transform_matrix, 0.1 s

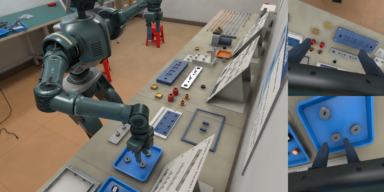R 516 -405 66, 0 0 -100, 16 99 0, 35. L 345 172 323, 0 0 -100, 0 100 0, 110. Base. Camera 740 -846 725, -33 73 -60, 92 40 -3
right matrix: -0.988 0.156 -0.003 0.516 0.156 0.988 0.000 -0.405 0.003 -0.001 -1.000 0.066; gripper: 0.035
left matrix: -1.000 -0.002 0.000 0.345 -0.002 1.000 -0.001 0.172 0.000 -0.001 -1.000 0.323; gripper: 0.110
base: 0.000 0.000 0.000

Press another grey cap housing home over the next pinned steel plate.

right matrix: -0.998 -0.066 -0.002 0.518 -0.066 0.998 -0.001 -0.407 0.002 -0.001 -1.000 0.055
left matrix: -1.000 -0.002 0.000 0.344 -0.002 1.000 -0.001 0.172 0.000 -0.001 -1.000 0.322
